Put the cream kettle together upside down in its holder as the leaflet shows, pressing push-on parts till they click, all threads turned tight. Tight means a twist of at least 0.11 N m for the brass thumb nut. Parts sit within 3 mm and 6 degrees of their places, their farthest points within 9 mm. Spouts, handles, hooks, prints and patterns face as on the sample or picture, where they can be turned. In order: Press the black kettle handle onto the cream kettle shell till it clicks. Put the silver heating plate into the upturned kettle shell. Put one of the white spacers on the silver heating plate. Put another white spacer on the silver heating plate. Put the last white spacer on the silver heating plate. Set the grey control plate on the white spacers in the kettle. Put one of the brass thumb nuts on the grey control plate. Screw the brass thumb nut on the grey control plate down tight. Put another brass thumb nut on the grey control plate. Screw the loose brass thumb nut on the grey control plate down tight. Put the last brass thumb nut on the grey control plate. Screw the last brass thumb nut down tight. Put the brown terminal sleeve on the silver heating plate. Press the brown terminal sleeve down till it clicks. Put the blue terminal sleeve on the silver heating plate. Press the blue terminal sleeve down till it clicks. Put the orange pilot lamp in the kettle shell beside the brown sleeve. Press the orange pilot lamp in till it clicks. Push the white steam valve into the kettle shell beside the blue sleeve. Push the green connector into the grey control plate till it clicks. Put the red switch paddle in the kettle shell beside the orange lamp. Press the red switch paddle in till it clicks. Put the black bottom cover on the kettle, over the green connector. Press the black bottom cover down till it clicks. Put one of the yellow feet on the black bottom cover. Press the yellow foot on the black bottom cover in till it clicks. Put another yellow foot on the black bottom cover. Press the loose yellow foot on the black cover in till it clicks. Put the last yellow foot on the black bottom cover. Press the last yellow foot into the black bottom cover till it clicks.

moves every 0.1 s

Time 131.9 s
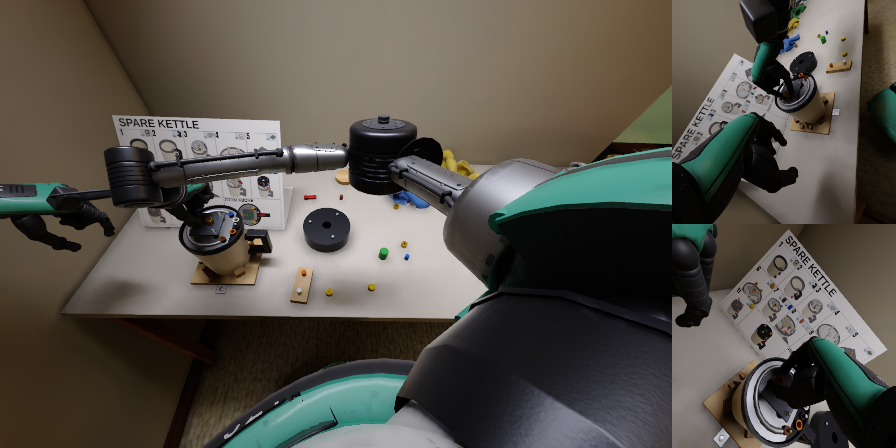C550 R425598333501600502469498595005t513532625i517558626m507545569r490541562l478540555e517551325 L386592314499600500426500433022t515479624i515427625m506457574r490460566l479461560e384552219 E468548

Rt504500500i498501500
Rt502496500i499503500
Rt501495500i499504500
Rt498497499i502503499
Rt492500500i507501500
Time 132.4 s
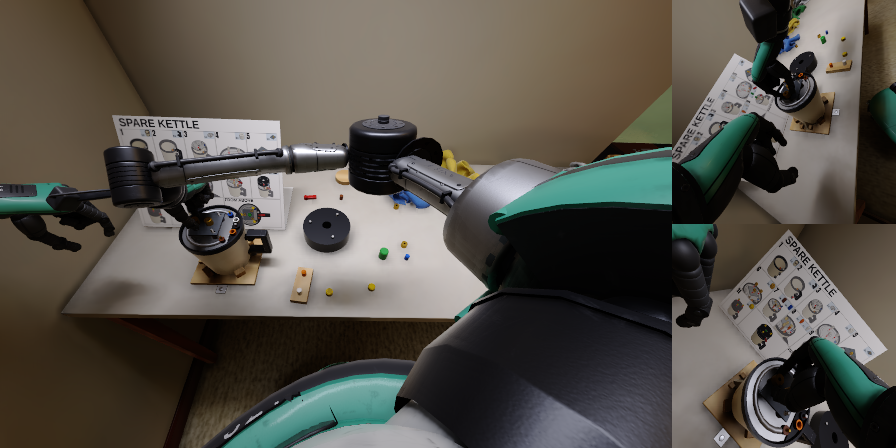C550 R425598333501600502469498595011t515527624i517562626m507545570r490541562l478540556e517551325 L386592314499600500426500433022t515479624i515427625m506457574r490460566l479461560e384552219 E468548

Rt487504500i511497500
Rt488506500i511494500
Rt494507500i505493499
Rt502509499i499491498
Rt508511499i495489497
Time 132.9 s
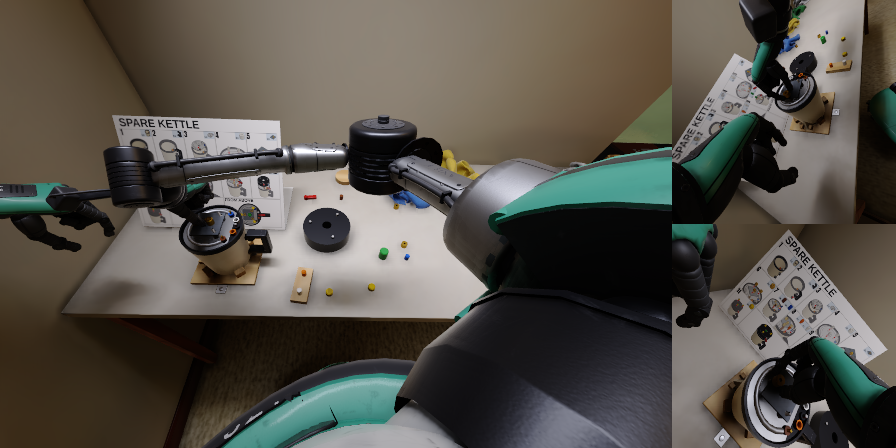C550 R425598333501600502469498595000t504536625i527554625m507545570r490541562l478540556e517551325 L386592314499600500426500433022t515479624i515427625m506457574r490460566l479461560e384552219 E468548

Rt509511499i494489497
Rt509506499i495492497
Rt509506499
Rt510506498i496492496
Rt510507498i496492496
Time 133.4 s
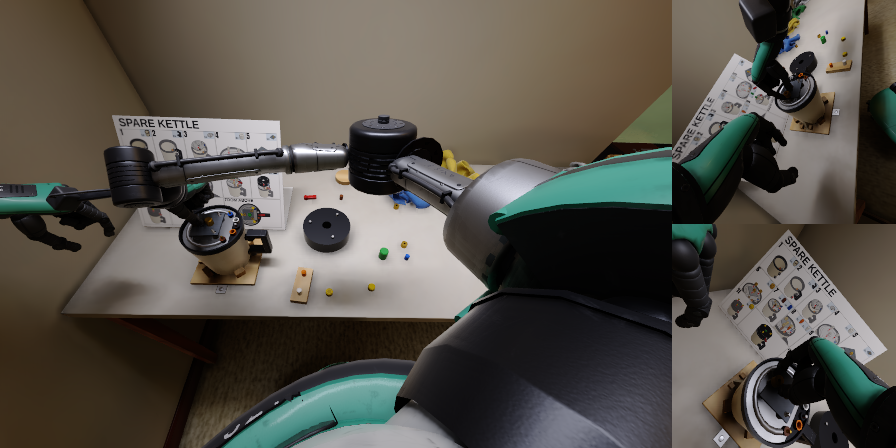C550 R425598333501600502469498595000t507535625i523555626m507545570r490541562l478540556e517551325 L386592314499600500426500433022t515479624i515427625m506457574r490460566l479461560e384552219 E468548

R500500499t510508497i495491496
Rt510508497
Rt510509497i496490496
hold
hold
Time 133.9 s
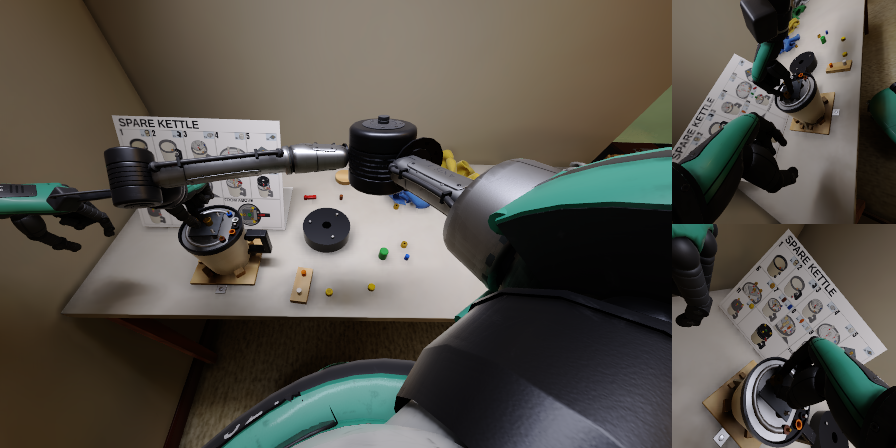C550 R425598333501600502469498595003t513533625i516556625m507545570r490541562l478540556e517551325 L386592314499600500426500433022t515479624i515427625m506457574r490460566l479461560e384552219 E468548

Rt504497500i500504500
Rt503494500i499507500
Rt501495500i500506500
Rt495498500i504503500
Rt490502500i510498500
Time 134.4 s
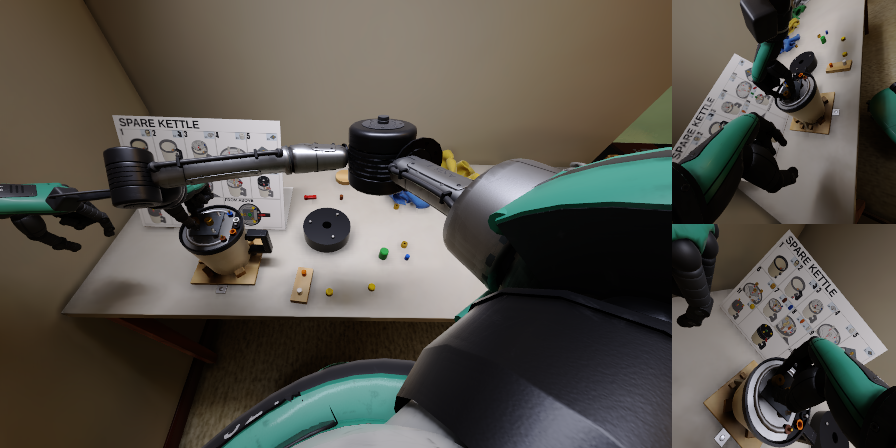C550 R425598332501600502469498595012t512527625i518563625m507545570r490541562l478540556e517551325 L386592314500600500426500433022t515479624i515427625m506457574r490460566l479461560e384552219 E468548

Rt488506500i512495500
Rt491507500i508493500
Rt498508500i501492500
Rt506510499i496490498
Rt509512498i494488496
